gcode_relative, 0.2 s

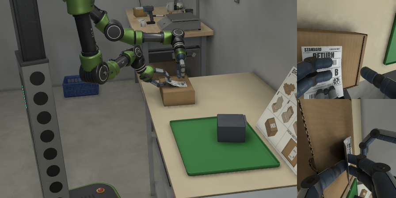R 543 -27 921, 86 -30 -41, 39 -14 91, 0, tips 0 -6 144, 12 7 146, -12 6 146. L 600 -79 942, -14 -38 -91, -31 -86 41, 43, tips 0 30 129, 12 -30 130, -12 -30 130. Base. Camera -259 -1731 1589, 35 86 -38, 92 -39 -5

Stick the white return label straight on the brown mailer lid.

T2 G91 G1 X-0.6 Y0.8 Z-12.6 A0.0 B0.0 C0.0 S43.3
